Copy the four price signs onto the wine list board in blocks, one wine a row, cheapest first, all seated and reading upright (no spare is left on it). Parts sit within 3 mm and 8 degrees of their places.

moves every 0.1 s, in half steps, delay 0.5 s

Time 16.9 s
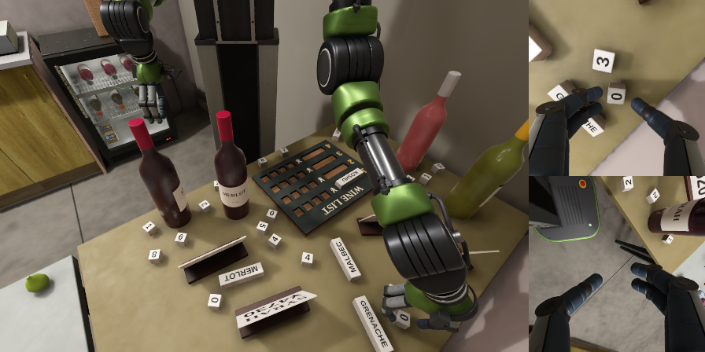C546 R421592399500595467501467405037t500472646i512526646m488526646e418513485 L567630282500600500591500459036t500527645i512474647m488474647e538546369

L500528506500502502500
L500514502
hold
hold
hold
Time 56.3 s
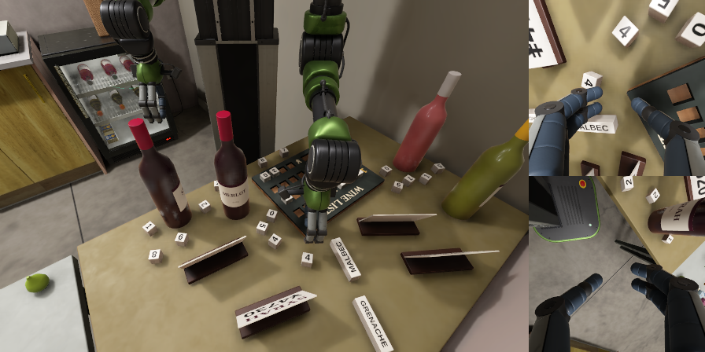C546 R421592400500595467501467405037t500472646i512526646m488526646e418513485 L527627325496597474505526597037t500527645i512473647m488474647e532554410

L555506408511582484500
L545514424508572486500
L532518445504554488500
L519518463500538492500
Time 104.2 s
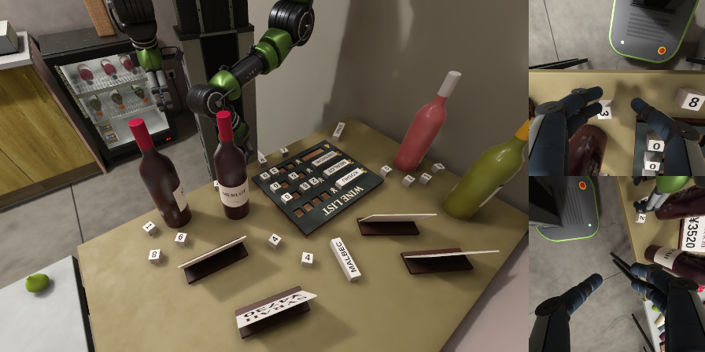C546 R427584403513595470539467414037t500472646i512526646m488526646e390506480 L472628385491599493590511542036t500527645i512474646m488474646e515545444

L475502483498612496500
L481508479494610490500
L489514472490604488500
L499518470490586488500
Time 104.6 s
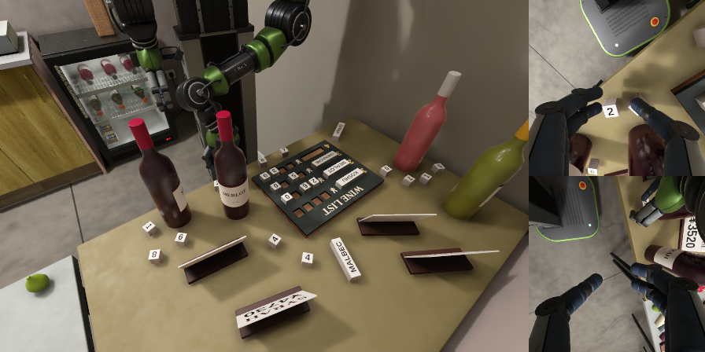C546 R427584403513595470539467414037t500472646i512526646m488526646e390506480 L465626381489599499596510474036t500527645i512474646m488474646e513545444

L507520470490564490500
L509514480494536494500
hold
hold
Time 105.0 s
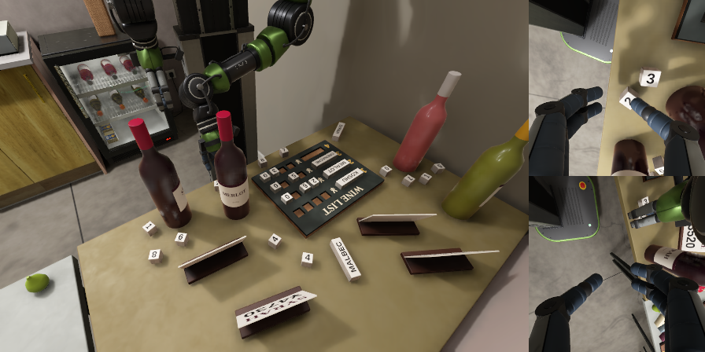C546 R427584403513595470539467414037t500472646i512526646m488526646e390506480 L460626378492600504557508418036t500527645i512474646m488474646e515546446

hold
hold
L502516504
L502532506
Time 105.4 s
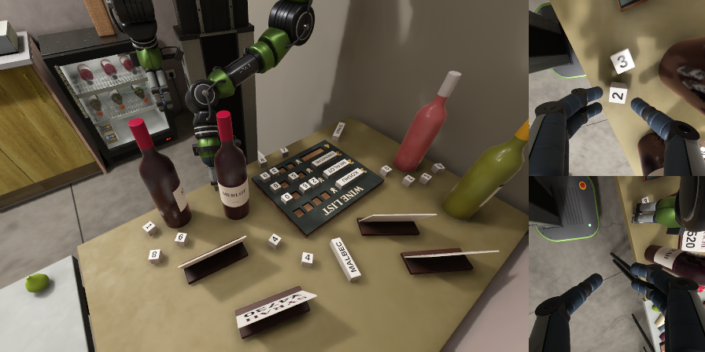C546 R427584403513595470539467414037t500472646i512526646m488526646e390506480 L461630373500600501517501402036t500527645i512474646m488474646e516546447

L502530504500502502500
hold
hold
L502500502
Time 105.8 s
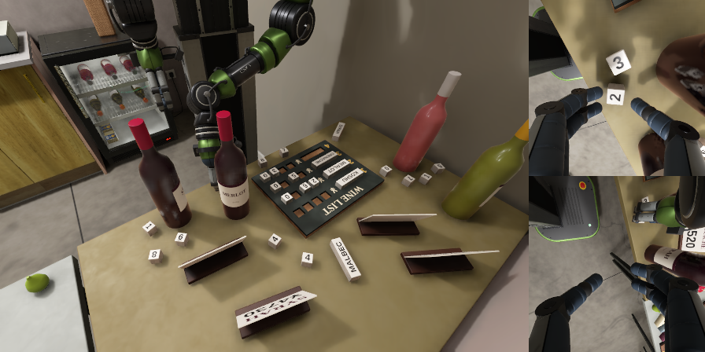C546 R427584403513595470539467414037t500472646i512526646m488526646e390506480 L461630373500600500516500401036t500527645i512474646m488474646e516546447

hold
Lt500497500i500504500m500504500
L500502500t500489500i500512500m500512500
L500504500
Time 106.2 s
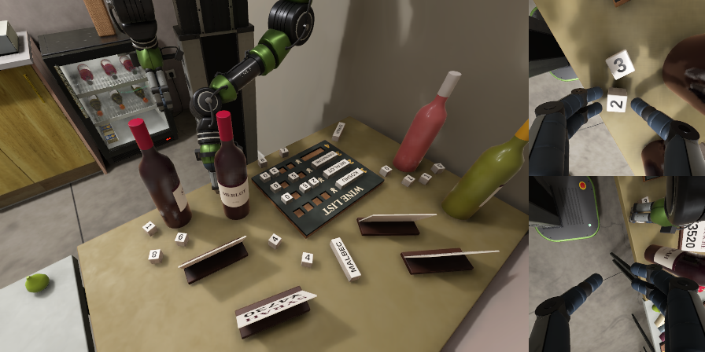C546 R427584403513595470539467414037t500472646i512526646m488526646e390506480 L461634373500600500515500401036t500527645i512474646m488474646e516546446

Lt500498500i500502500m500502500
L500500502500496500500t500496498i500503498m500503498
L498490510502482502500t500492496i500506497m500506497
L495478518504466504500t500491497
L501464526506440508500m500506498
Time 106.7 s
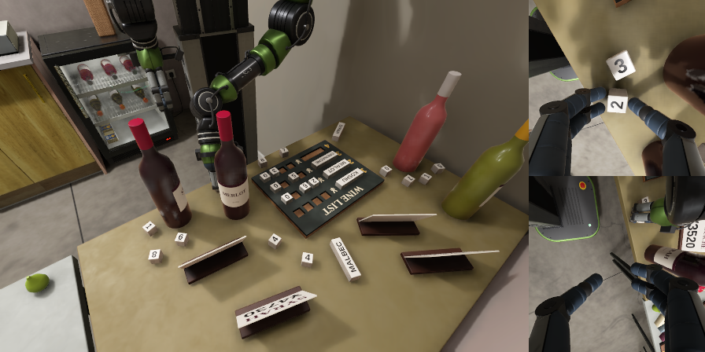C546 R427584403513595470539467414037t500472646i512526646m488526646e390506480 L461635373500600500515500401024t500521645i512480647m488480647e516546446

L513456530508418510500i500506498
L527452531506400510500
L539454529504392508500
L555462526504388504500
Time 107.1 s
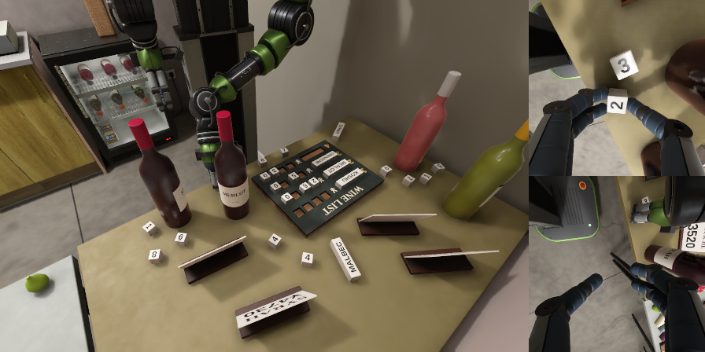C546 R427584403513595470539467414037t500472646i512526646m488526646e390506480 L461634374499600501521501402020t500519644i512482646m488482646e515546446

L567470522504388502500
L579478517504388502500
L584484511504388504500
L590488505504388508500
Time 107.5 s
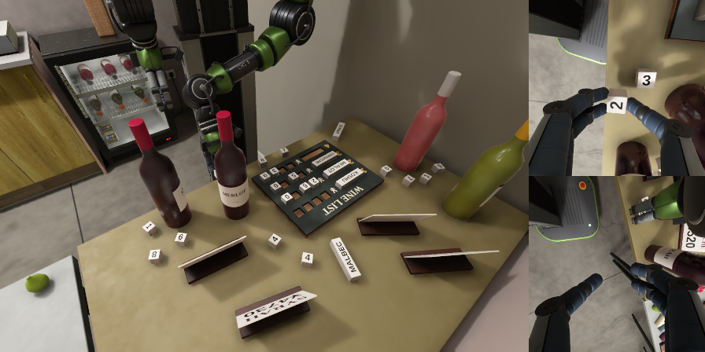C546 R427584403513595470539467414037t500472646i512526646m488526646e390506480 L463626379492600502565507425020t500519644i512482646m488482646e516546448

L594494499502388512500
L594496493498388514500
L594500487496388514500
L587502477494390512500
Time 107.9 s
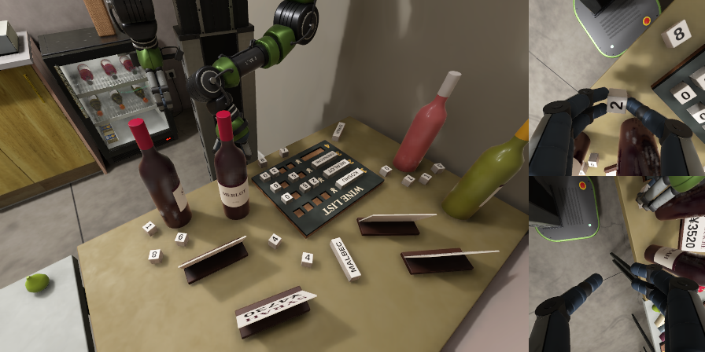C546 R427584403513595470539467414037t500472646i512526646m488526646e390506480 L474621383489599497598510483020t500519644i512482646m488482646e519546450

L581506473494390510500
L571508470496388506500
L561512470502388504500
L549516472510390502500
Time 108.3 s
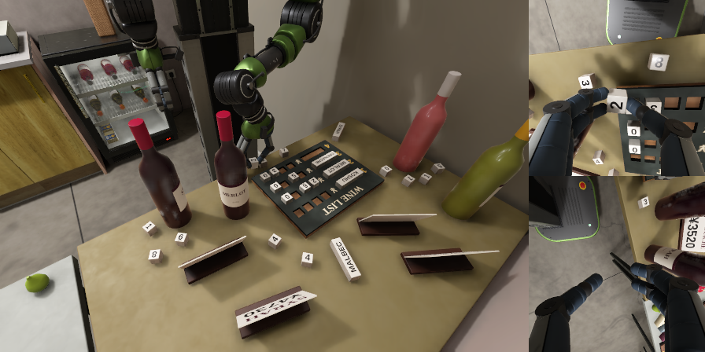C546 R427584403513595470539467414037t500472646i512526646m488526646e390506480 L490620383486598489585518549020t500519644i512482646m488482646e524547454

L539520477518392499500
L527524483526398501500
L520524487528406505500
L512522492526424507500
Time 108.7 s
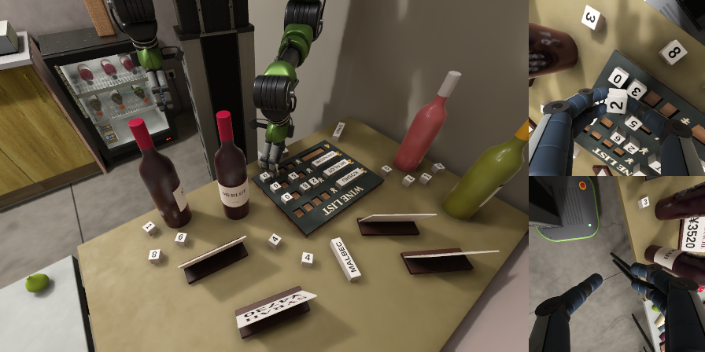C546 R427584403513595470539467414037t500472646i512526646m488526646e390506480 L505621378491597478534523591020t500519644i512482646m488482646e525547456

L506518496520444507500
L502510500512468506500
hold
L500500502
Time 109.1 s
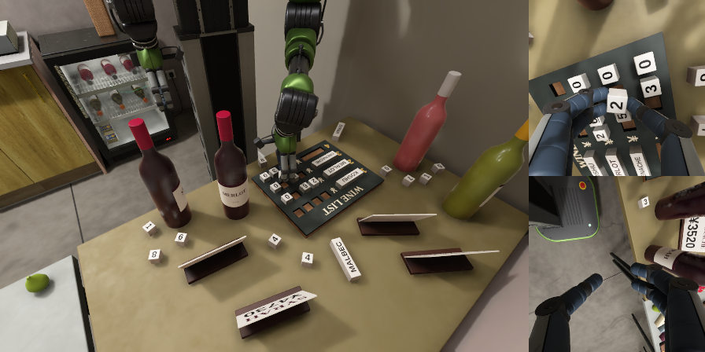C546 R427584403513595470539467414037t500472646i512526646m488526646e390506480 L511625374502599488470512595020t500519644i512482646m488482646e524546449

hold
hold
L500500500
L500502498
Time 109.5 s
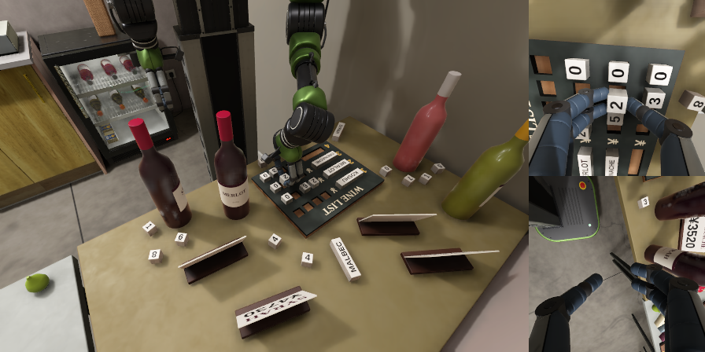C546 R427584403513595470539467414037t500472646i512526646m488526646e390506480 L512628374500600500442500581020t500519644i512482646m488482646e524546441

L500504496
L500508498
L500512500
L500514500
L502512500
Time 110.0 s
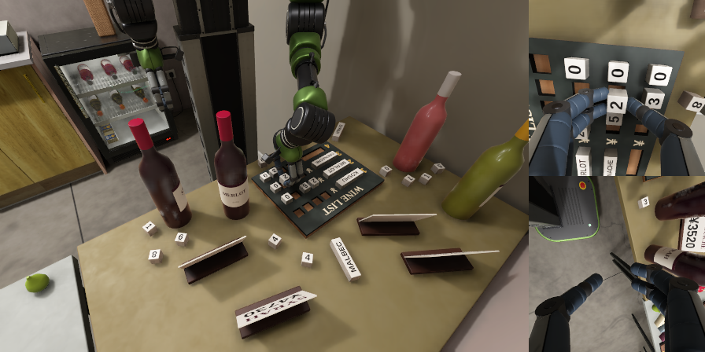C546 R427584403513595470539467414037t500472646i512526646m488526646e390506480 L512628374500600500441500581020t500519644i512482646m488482646e524546441

L502510502
hold
hold
L500500500
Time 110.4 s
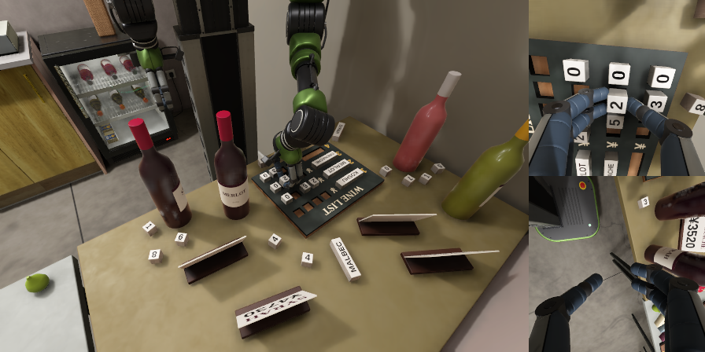C546 R427584403513595470539467414037t500472646i512526646m488526646e390506480 L512630373500600500441500581020t500519644i512482646m488482646e524545440

hold
hold
hold
L500502500t500495499i500504499m500505499
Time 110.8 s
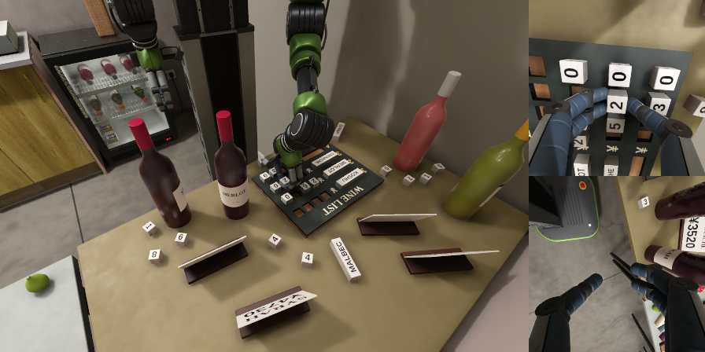C546 R427584403513595470539467414037t500472646i512526646m488526646e390506480 L512631373500600500441500581020t500519644i512482646m488482646e524545440

Lt500498500i500501500m500501500
Lt500501500i500499500m500499500
L500500502500496500500t500502500i500498500m500497500
L500486502500482500500t500503500i500496500m500496500
L500472500500464500500t500505500i500495500m500495500
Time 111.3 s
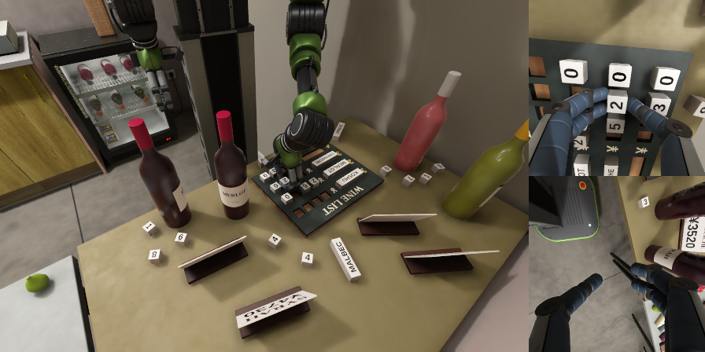C546 R427584403513595470539467414037t500472646i512526646m488526646e390506480 L512631373500600500441500581020t500519644i512482646m488482646e524545439

L504458486500438500500t500505500i500495500m500495500
L507456468500418500500t500504500i500496500
L512460442500400502500
L515470419500392502500t500502500
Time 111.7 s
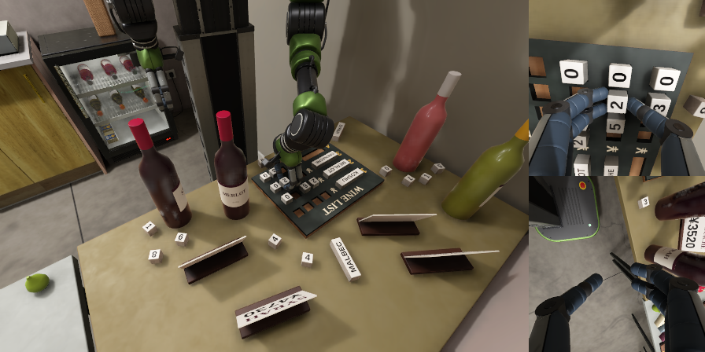C546 R427584403513595470539467414037t500472646i512526646m488526646e390506480 L512631373500600500441500581023t500520645i512480646m488480646e524545439

L518482395500388502500m500499500
L522494381500388500500
L524502369498388500500
L523510363498388500500
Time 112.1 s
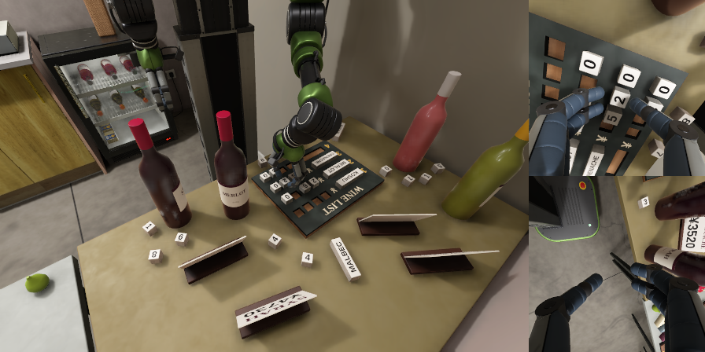C546 R427584403513595470539467414037t500472646i512526646m488526646e390506480 L513625371500600500418500558034t500526645i512475646m488475646e525546443

L523516365498388498500
L522522369498388498500
L520526383498390498500
L517528399498396498500
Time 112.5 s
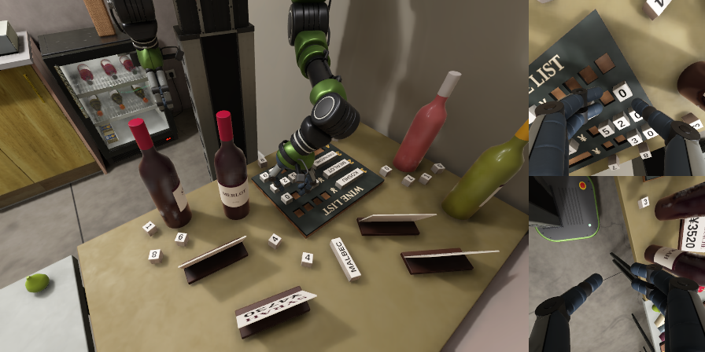C546 R427584403513595470539467414037t500472646i512526646m488526646e390506480 L516622354499600501400500494037t500528645i512474646m488474646e526545438

L513526424498414498500
L506522446496436498500
L503514472496462498500
hold
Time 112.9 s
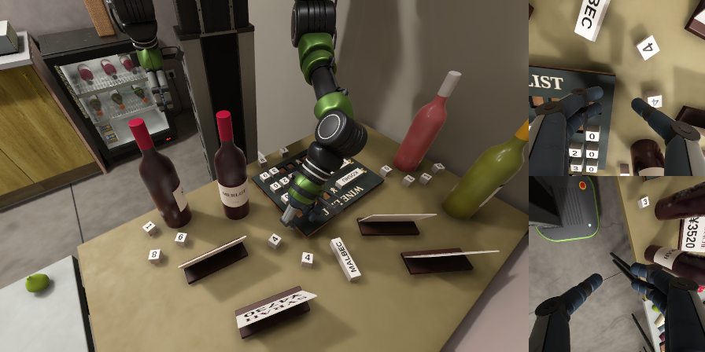C546 R427584403513595470539467414037t500472646i512526646m488526646e390506480 L520624330500600501427500432037t500528645i512474646m488474646e527541423

hold
hold
hold
L500518502500502500500
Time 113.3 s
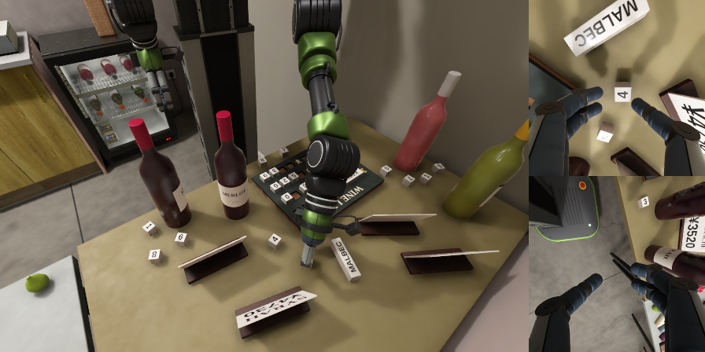C546 R427584403513595470539467414037t500472646i512526646m488526646e390506480 L523629315499600501474500403037t500528645i512474646m488474646e526535409

L500534504
L500530504502502500500
L500516504
hold
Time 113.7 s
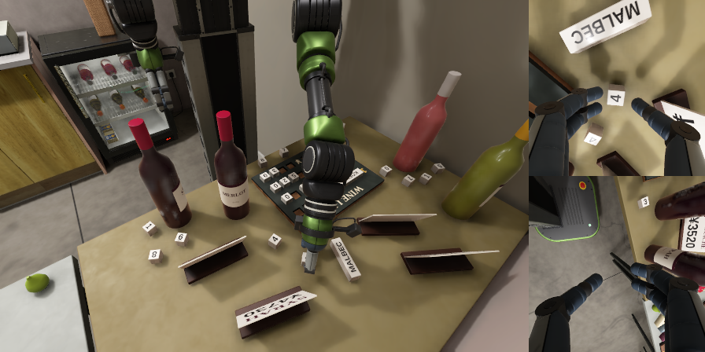C546 R427584403513595470539467414037t500472646i512526646m488526646e390506480 L523630313500600499481499402037t500528645i512474646m488474646e525534407

hold
hold
hold
hold
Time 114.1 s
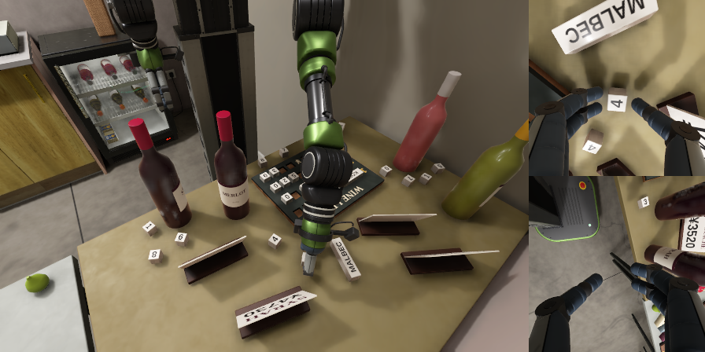C546 R427584403513595470539467414037t500472646i512526646m488526646e390506480 L523634314500600500480500402037t500528645i512474646m488474646e525531404

L500500500t500493500i500508500m500508500
Lt500489500i500511500m500511500
Lt500489500i500511500m500511500
L500498504500504500500t500498500i500502500m500502500
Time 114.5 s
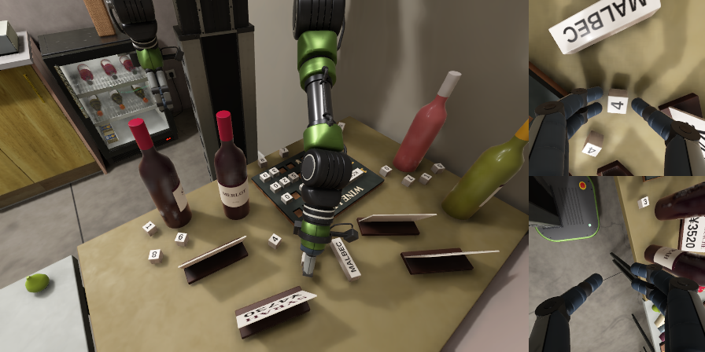C546 R427584403513595470539467414037t500472646i512526646m488526646e390506480 L523635314500600500480500402037t500528645i512474646m488474646e525531403

L500490512498518500500t500497498i500503498m500503498
L499482524500536500500t500493496i500505497m500505497
L499466542500562500500t500492497
L498456560500584500500t500492498i500506499m500506499
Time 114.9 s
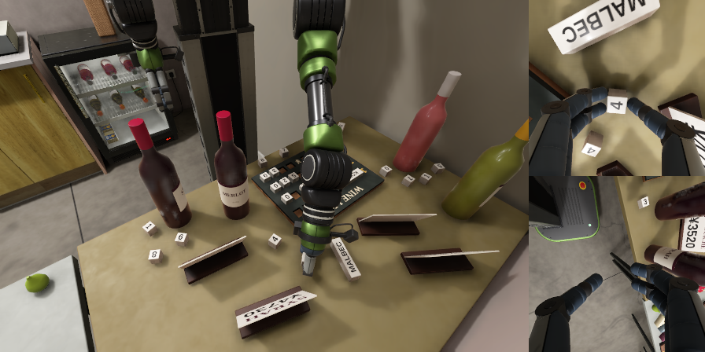C546 R427584403513595470539467414037t500472646i512526646m488526646e390506480 L523635314500600500480500402022t500520645i512481646m488481646e525530402

L499450578500600500500
L499450592500608502500i500507498m500507498
L501456602500612502500
L502466608500614502500
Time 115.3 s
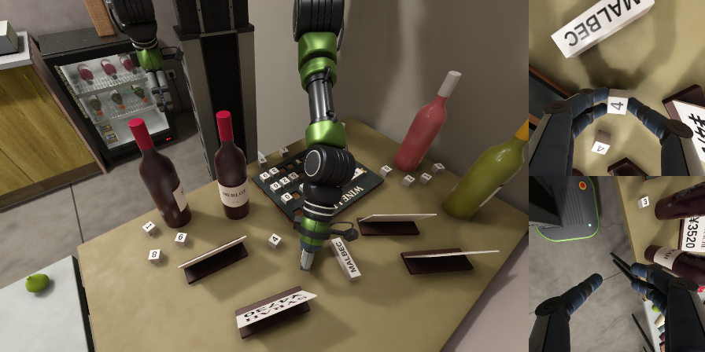C546 R427584403513595470539467414037t500472646i512526646m488526646e390506480 L522633316500600500467500406020t500519644i512482646m488482646e526533406

L502476610502614500500
L502488608502612500500
L501500600502612500500
L499510590504612500500
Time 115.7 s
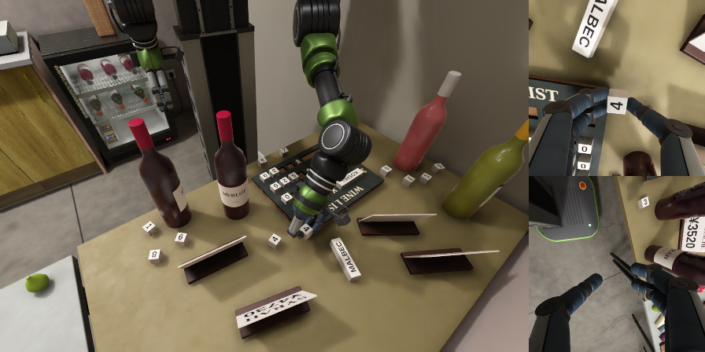C546 R427584403513595470539467414037t500472646i512526646m488526646e390506480 L522624330501600500419500441020t500519645i512482646m488482646e528540420

L495522576504610500500
L492530558504602500500
L489534538502584500500
L491530520502564498500
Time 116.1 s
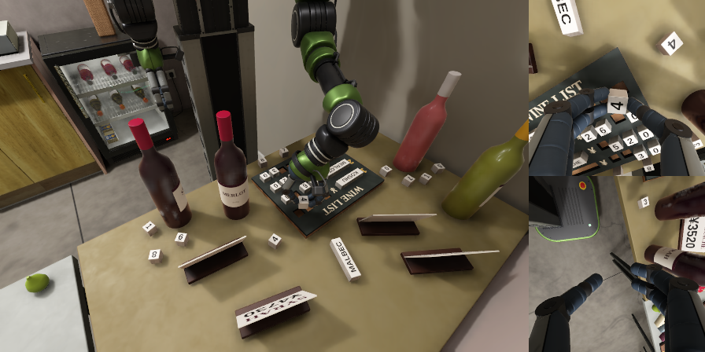C546 R427584403513595470539467414037t500472646i512526646m488526646e390506480 L522621348500600499400500506020t500519645i512482646m488482646e528543430

L492520510502538498500
hold
hold
hold
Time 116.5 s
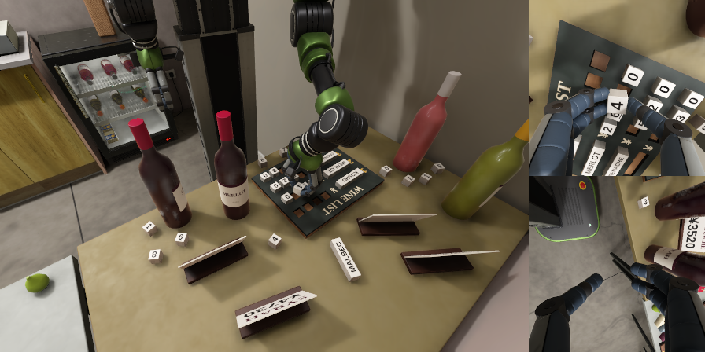C546 R427584403513595470539467414037t500472646i512526646m488526646e390506480 L521624361500600499424500565020t500519645i512482646m488482646e527544432

hold
L502500498500498500500
L502502496500496500500
L502504498
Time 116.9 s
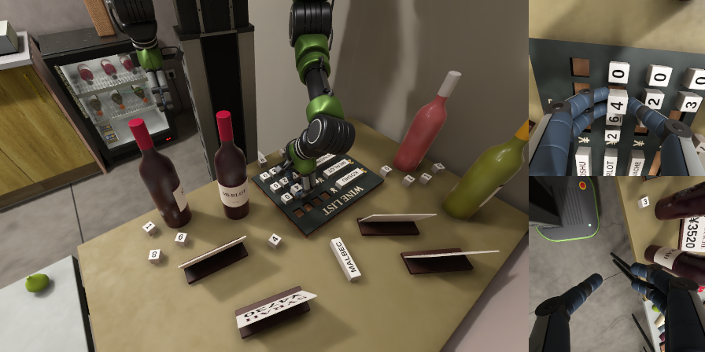C546 R427584403513595470539467414037t500472646i512526646m488526646e390506480 L520628363500600500441500581020t500519645i512482646m488482646e526543430

L500508500
L500508502
L500508500
L500508500
L500510502
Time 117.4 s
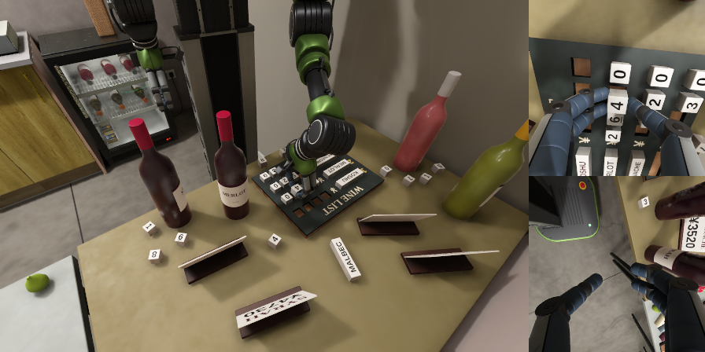C546 R427584403513595470539467414037t500472646i512526646m488526646e390506480 L520628362500600500440500580020t500519645i512482646m488482646e526543429

L500510502
hold
hold
hold
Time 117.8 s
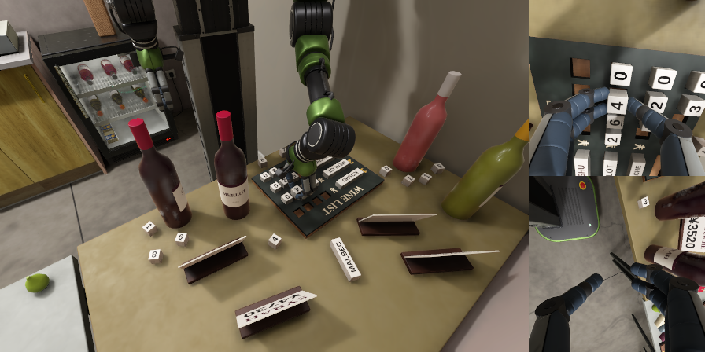C546 R427584403513595470539467414037t500472646i512526646m488526646e390506480 L520630362500600500440500580020t500519645i512482646m488482646e526543429

L500502502t500493498i500505499m500505499
Lt500497499i500502499m500502499
Lt500501500i500499500m500499500
L500498502t500502500i500498500m500498500
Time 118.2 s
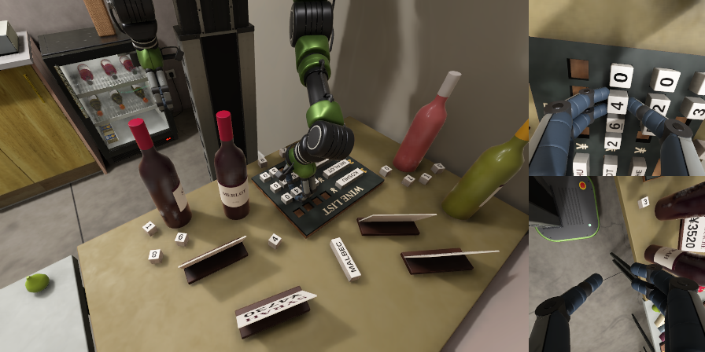C546 R427584403513595470539467414037t500472646i512526646m488526646e390506480 L520631362500600500440500580020t500519645i512483646m488482646e526543428

L502484502498500500500t500504500i500497500m500497500
L504466500496500500500t500504500i500496500m500496500
L522454489492502500500t500505500i500494500m500495500
L541454479490504500500m500495500
L569470472488512500500
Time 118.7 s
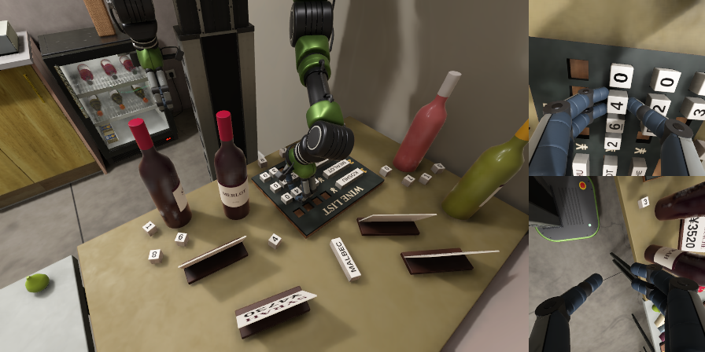C546 R427584403513595470539467414037t500472646i512526646m488526646e390506480 L520631362500600500440500580022t500520645i512481646m488481646e526543428

L591490469488520498500t500502500
L615508472490534500500
L629516480492544502500
L644518497496558504500i500499500
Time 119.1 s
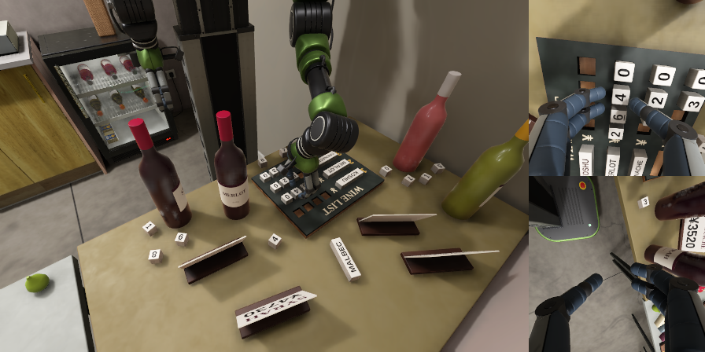C546 R427584403513595470539467414037t500472646i512526646m488526646e390506480 L522626361500600497440502580032t500525645i512476646m488476646e526543431

L651514513500570504500
L655506529504580504500
L653500539508588502500
L652498549510592502500
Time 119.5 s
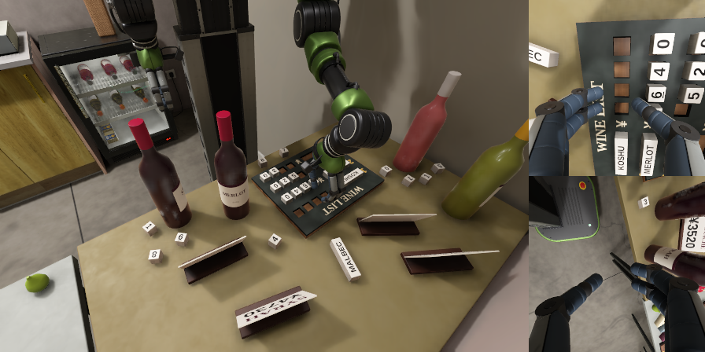C546 R427584403513595470539467414037t500472646i512526646m488526646e390506480 L539624356499600490452508587037t500528645i512474646m488474646e530542428

L648496555510592500500
L640498561508590500500
L630500562508584498500
L614506560506576498500
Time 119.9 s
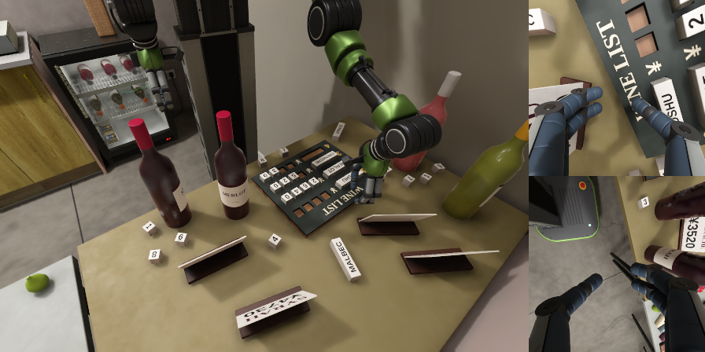C546 R427584403513595470539467414037t500472646i512526646m488526646e390506480 L565626358491599492492507599037t500528645i512473646m488474646e539539420

L596512555506564498500
L570516544504550498500
L547518532502534498500
L523514519500520498500
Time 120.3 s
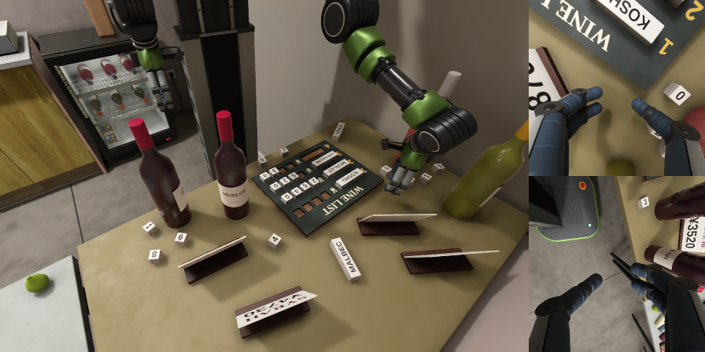C546 R427584403513595470539467414037t500472646i512526646m488526646e390506480 L591626368488599503546503589037t500528645i512473646m488474646e547536418

hold
hold
hold
hold
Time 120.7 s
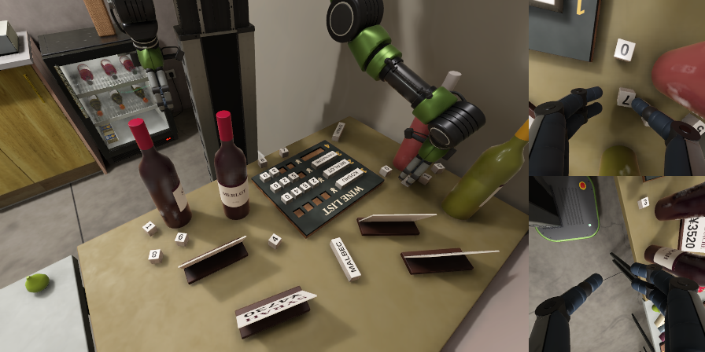C546 R427584403513595470539467414037t500472646i512526646m488526646e390506480 L607628377490599510575501566037t500528645i512473646m488474646e551536421

hold
hold
L498498500
hold
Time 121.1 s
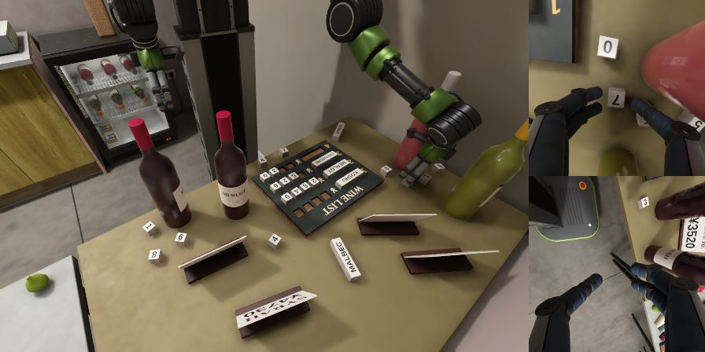C546 R427584403513595470539467414037t500472646i512526646m488526646e390506480 L609630379491599511579500562037t500528645i512473646m488474646e551537422

hold
L498516498
L500532498500502500500
L500530498
L500516500
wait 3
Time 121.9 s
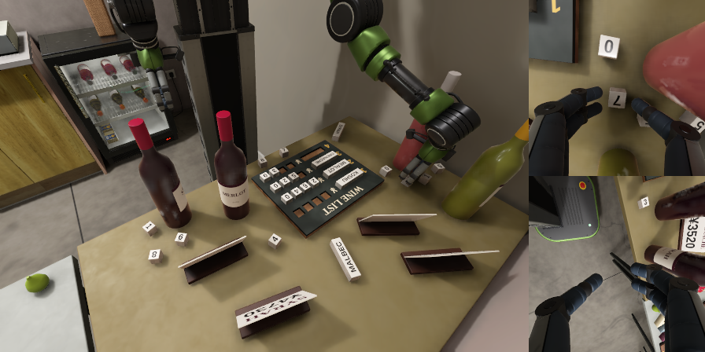C546 R427584403513595470539467414037t500472646i512526646m488526646e390506480 L609631379491599511579500562037t500528645i512473646m488474646e551536422

hold
L498500502t500497500i500503500m500503500
L500502502t500489500i500511500m500511500
Li500511500m500511500
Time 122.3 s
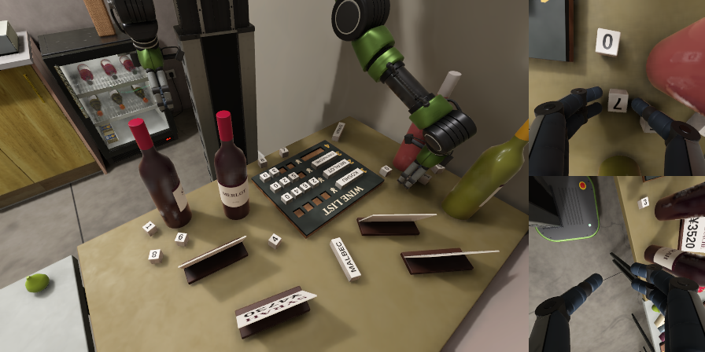C546 R427584403513595470539467414037t500472646i512526646m488526646e390506480 L609634378491599511579500561037t500528645i512473646m488474646e553535419

L498500500t500499500i500501500m500501500
L484492493t500497499i500502499m500502499
L463484485t500493497i500505498m500505498
L435472472t500490497i500508498m500508498
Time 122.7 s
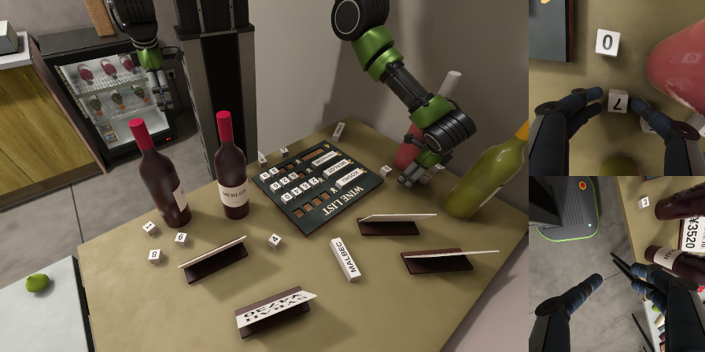C546 R427584403513595470539467414037t500472646i512526646m488526646e390506480 L609634378491599511579500561034t500526645i512475646m488475646e553535419

L409464463500502500500
L382460454t500493498
L366462451
L356468451
